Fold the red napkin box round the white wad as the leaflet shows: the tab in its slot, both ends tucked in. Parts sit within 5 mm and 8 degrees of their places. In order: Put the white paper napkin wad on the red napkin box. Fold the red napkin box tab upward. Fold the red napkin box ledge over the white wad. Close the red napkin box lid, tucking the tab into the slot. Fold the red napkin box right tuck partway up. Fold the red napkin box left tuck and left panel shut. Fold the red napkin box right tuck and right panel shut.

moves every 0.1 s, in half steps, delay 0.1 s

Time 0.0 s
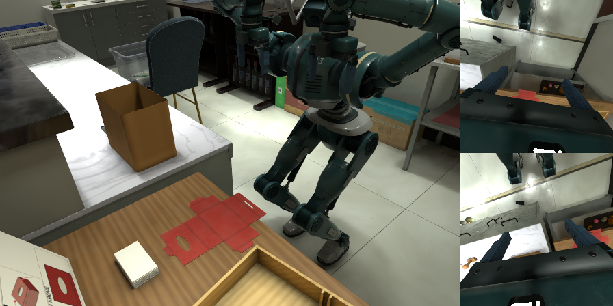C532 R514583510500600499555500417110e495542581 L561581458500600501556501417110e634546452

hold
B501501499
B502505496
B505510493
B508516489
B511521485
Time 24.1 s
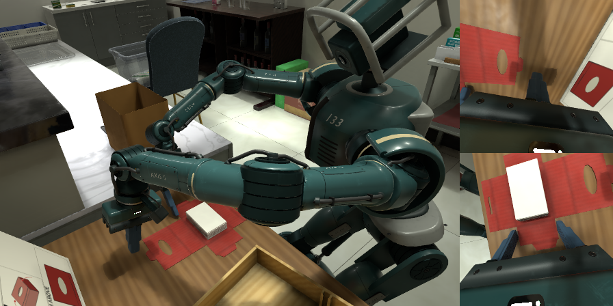C532 R464646418530586459420499440079e496584496 L439638372486598489423482438000e509571340

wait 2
R500502500
hold
R500502500500500500517
hold
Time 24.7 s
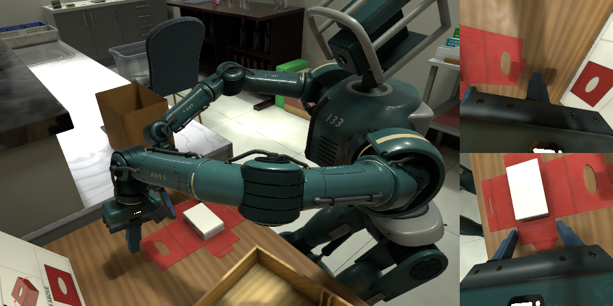C532 R463646418530586459420499440079e496585495 L439638372486598489423482438000e509571340

R500500500
hold
hold
R500496500
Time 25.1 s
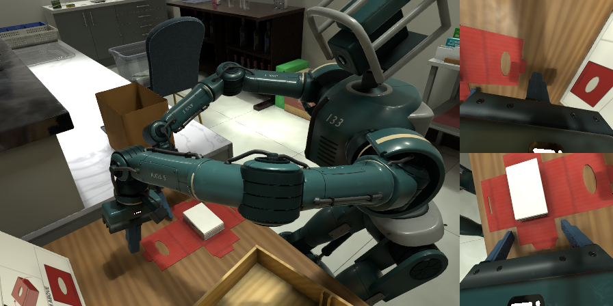C532 R462646418530586459420499440096e496585494 L439639372486598489423482438000e509571340

R500490500
R500476500e502482498
R500470500
R500478498
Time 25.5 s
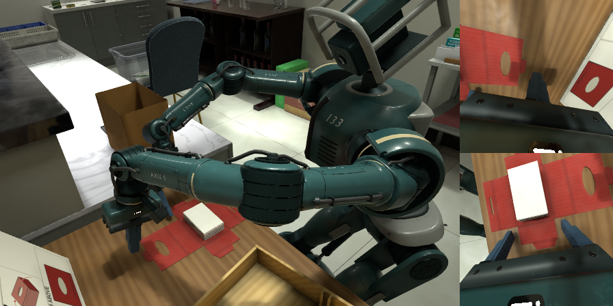C532 R462643418530586459420499440096e496582494 L439638372486598489423482438000e509571340

hold
hold
hold
R509486489493500493490 L500502500
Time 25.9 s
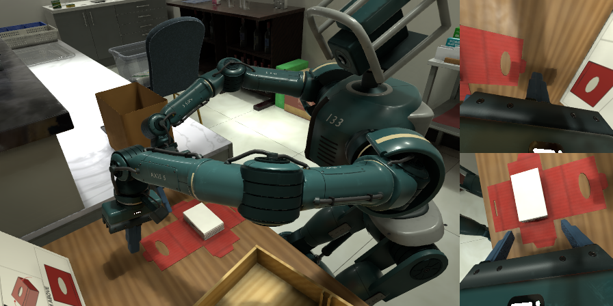C532 R463641418530586459420499440096e496582494 L439639372486598489423482438000e509571340

R519474478485500488500 L500506500
R528476467478500483500 L500508500
R533488464474500481500 L500506500
R532494466474502481500 L500506500
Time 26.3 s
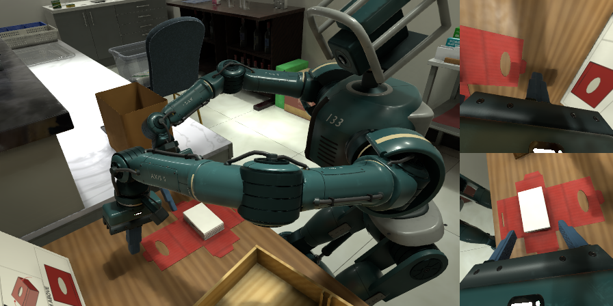C532 R467637413538578450420500440086e496584495 L439640372486598489423482438000e509571340

R526496471480502483500 L500506500
R517498480487500490500
R507500491493500495500
hold
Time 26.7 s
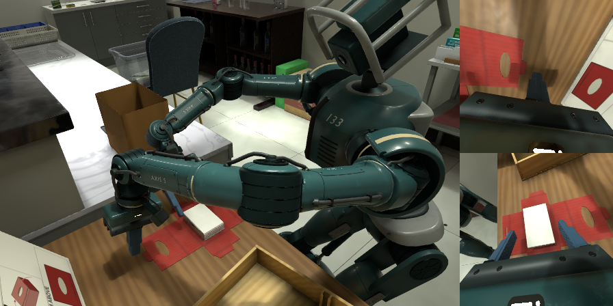C532 R472637407544567440420500440086e495590497 L439640372486598489423482438000e509572340

hold
R500500500
hold
R500504500 L500502502
R502522500502498500500 L500518504
R502540498 L501534508
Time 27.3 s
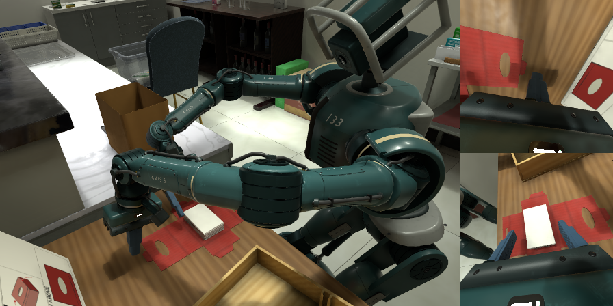C532 R472638408545567440420500440086e495591497 L439642372486598489424482438000e509572340

R502546498500498500500 L501538508
R500540500 L501532506502498500500
R500534500 L500522504
R500526500e499504492 L500514502500500500500
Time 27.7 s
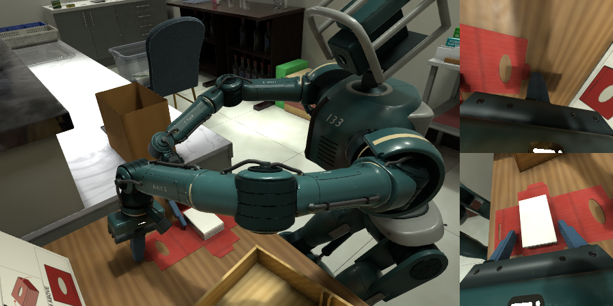C532 R472646407545566440421500439086e495595496 L440648373486598489424483437000e508575340

R502526502e499502494 L500508500e500498504
Re498504496
hold
hold
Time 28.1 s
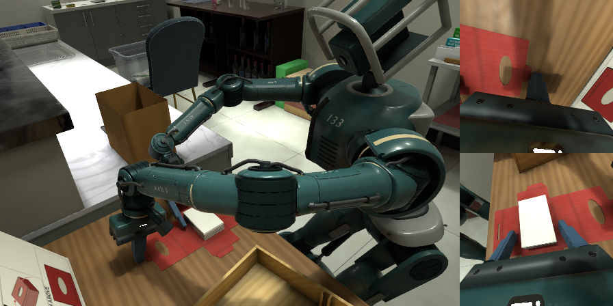C532 R472646407546565439420499439086e495595496 L440649373486598489424482438000e507575341

hold
R502526502 L500502502
L503502504
L507502507
R502526502506498503500 L507502505
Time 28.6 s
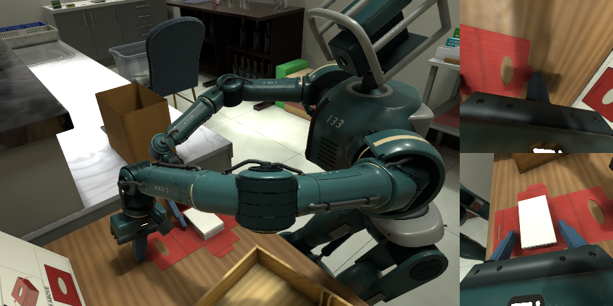C532 R472646407546565439420499439086e495595496 L440649374486598489424482438000e507575341

L505500505
hold
L503496504
L503492504
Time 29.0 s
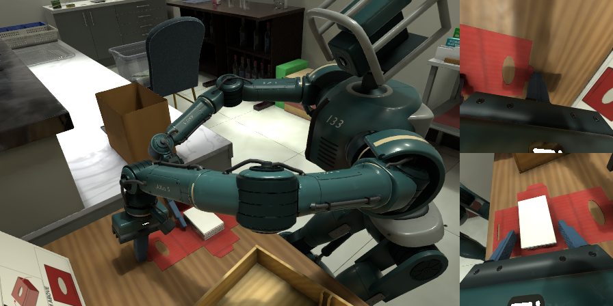C532 R472646407546565440421499439086e495595495 L441649374485598488424481438000e508575341

R502526504 L507490507
L507490507
L503490504
L500492500
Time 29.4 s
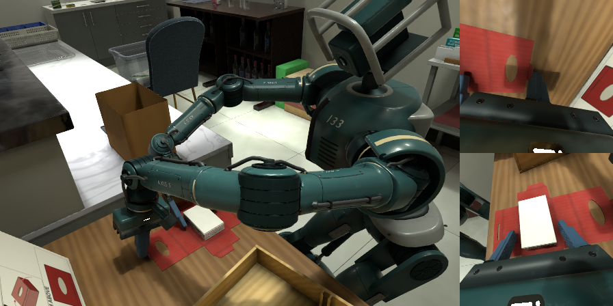C532 R472646407546565440421499439086e495595495 L442646375486598489424482438000e508574340

L491496495
L485506490
L487518492e493504505
L494524497
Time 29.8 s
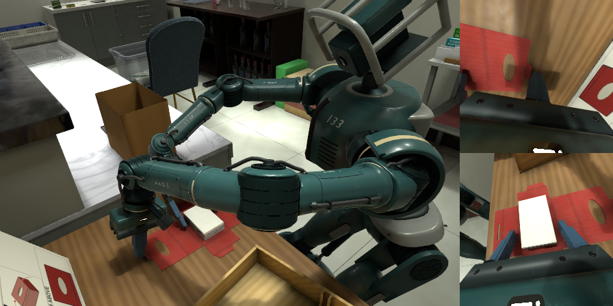C532 R472646407546565440421499439086e495595495 L440646374486598489424482438000e508574341

L502518502
L505508505500500498500
L504498502505500493500
L504492502510500487500
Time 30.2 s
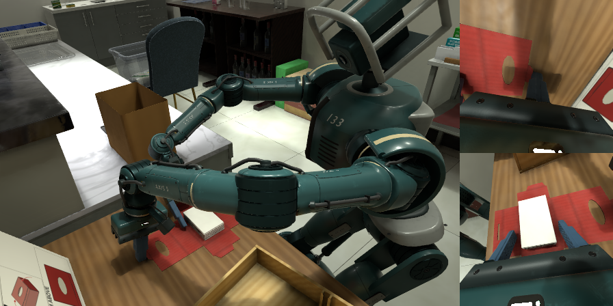C532 R472646407546565440421499439086e495595495 L441648374487599489424483438000e507575341

L504494502512500485500
L505496505512500485500
L507500507507500489500
L509500507505500493500
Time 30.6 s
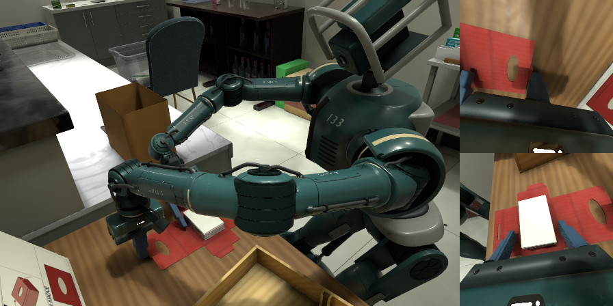C532 R472646407546565440421499439086e495595495 L442647375497600498423497437000e507577341

L509504507
L507510507
L505516505
L503520504
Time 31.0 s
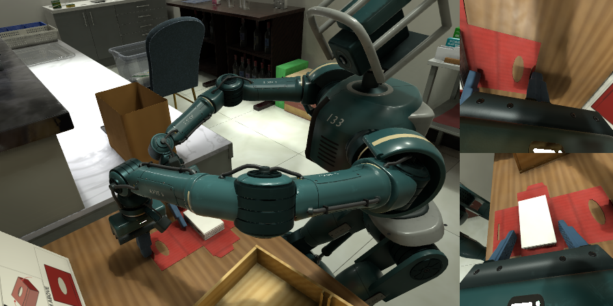C532 R472646407546565440421499439086e495595495 L444648377499600499423498437000e507577340

L500516502
hold
hold
L496498498
L493488495
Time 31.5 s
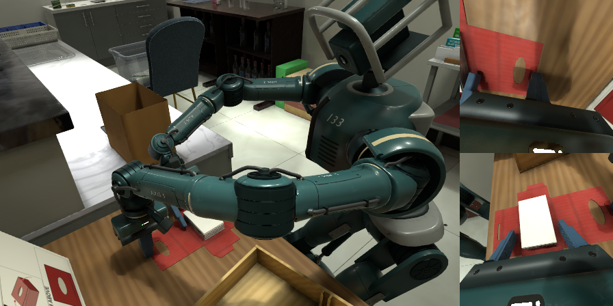C532 R472646407546565440421499439086e495595495 L444649377499600499423498437000e507578340

L487488490
L483496488
L487510492
L492516497e497500506
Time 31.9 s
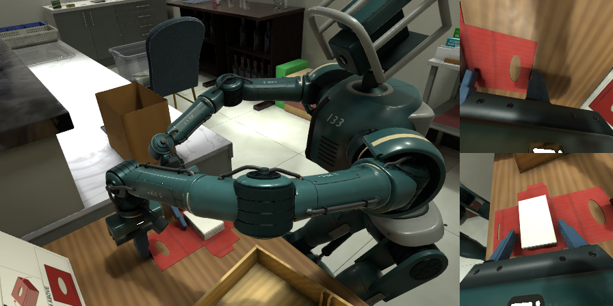C532 R472646407546565440421499439086e495595495 L442647375499600499423498437000e507578341

L500514502
L503508504
L505506505
L505502505
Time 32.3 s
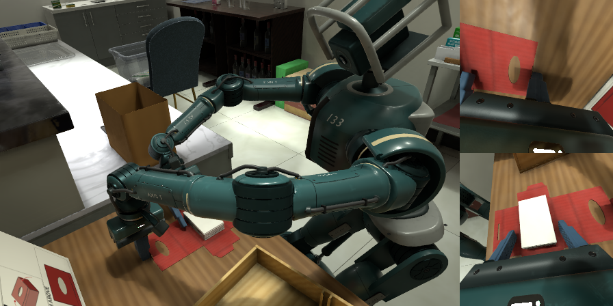C532 R472646407546565440421499439086e495595495 L443649376499600499423498437000e506578341

L504496502
L502488502
L504478502
L505470505
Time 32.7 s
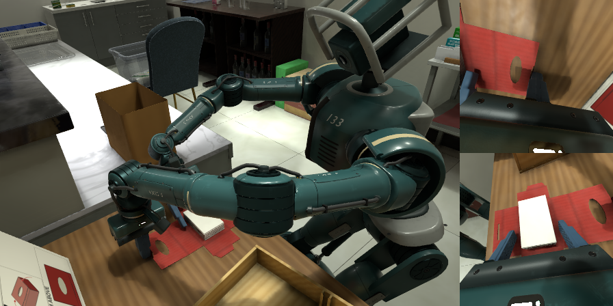C532 R472646407546565440421499439086e495595495 L443647376498600499423498437000e507576341

L511466509
L515466512
L520468515
L522468515
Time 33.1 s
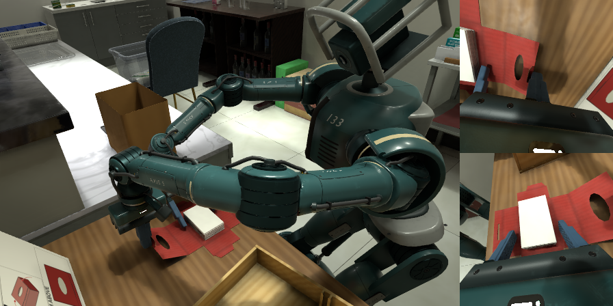C532 R472646407546565440421499439086e495595495 L446639378498600499423498437000e509573340

L519466506
L519468494e515476490
L546482502
L580500520
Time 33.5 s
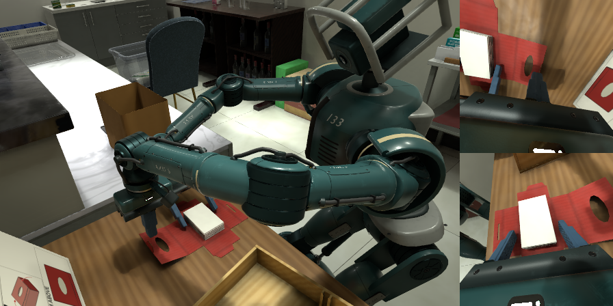C532 R472646407546565440421499439086e495595495 L452633379499600499423498437000e512568337

L597510544
L595510560502500498500e517480490
L594510570502500496500e509478505
L594510570502500496500e502478514
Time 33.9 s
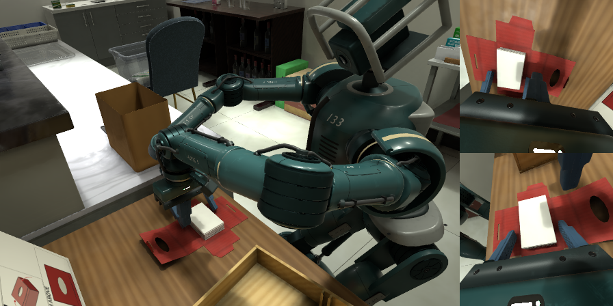C532 R472646407546565440421499439086e495595495 L472634391499600500423499437000e516564334

L594510570502500496500e498480520
L592510572502500496500e495480528
L592510572502500496500e492480535
L586514569502502496500e487482541
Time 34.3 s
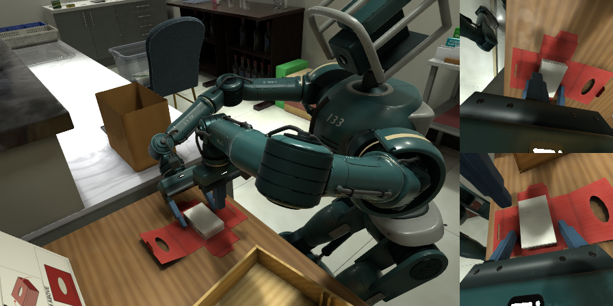C532 R472646407546565440421499439086e495595495 L489636404500600500423500436000e516561337

L561542560502502496500e474498547
L530568550e463518552
L506566533e467524540
L496544520502500498500e479518524
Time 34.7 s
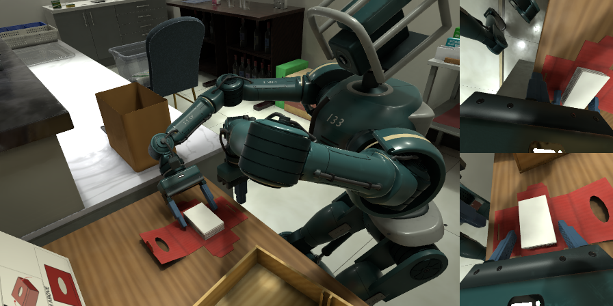C532 R472646407546565440421499439086e495595495 L499645416501600500422501437000e511560347

L495524507
L498516502
L498510500
hold
hold
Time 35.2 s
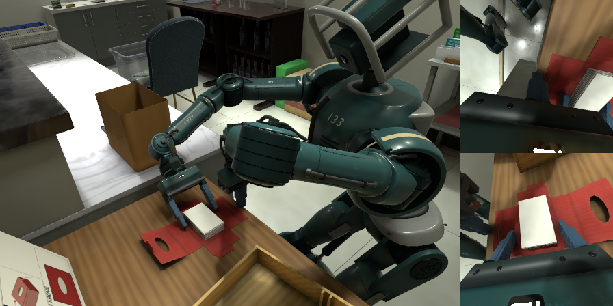C532 R472646407546566440421499439086e495595495 L499649418501600501422501437000e508563351

L493506495
L487502492
L483502488500498500500
L487502490
L491500493
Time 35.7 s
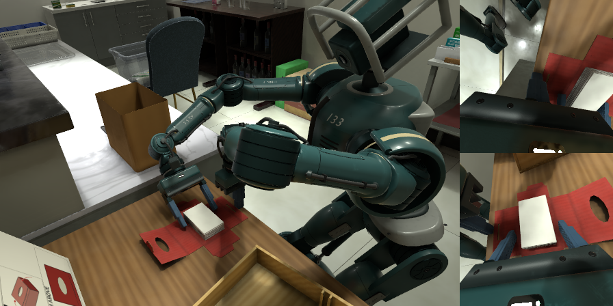C532 R472646407546565440421499439086e495595495 L497649417502600501423502436000e508563349

L493498495
L493494495
L491490495
L489488493
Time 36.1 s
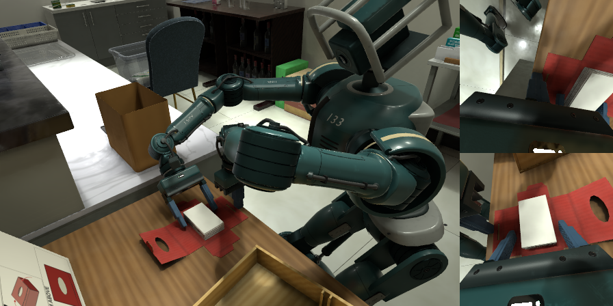C532 R472646407546565440421499439086e495595495 L497648417502600502423503436000e509563349

L487488490
L487488490
L487490490
L487492490
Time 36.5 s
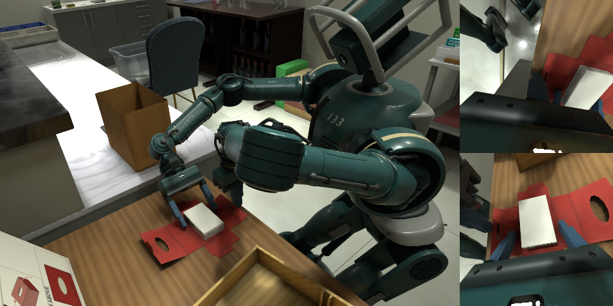C532 R472646407546566440421499439086e495595495 L496646416502600502423503437000e509563348

L487496490
L485500490
L483504488
L480508485
